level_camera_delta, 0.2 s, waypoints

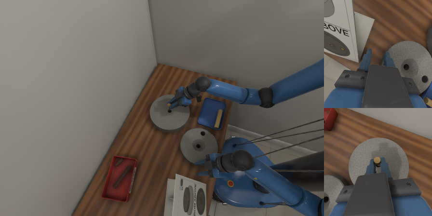R -4 740 440, -69 72 -6, -19 -10 98, 19. L 121 784 105, -60 80 -2, -3 0 100, 37. Base. Camera 861, -7 87 49, 100 8 0

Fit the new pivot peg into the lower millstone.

R500515500489508499482 L500500500 B500500500
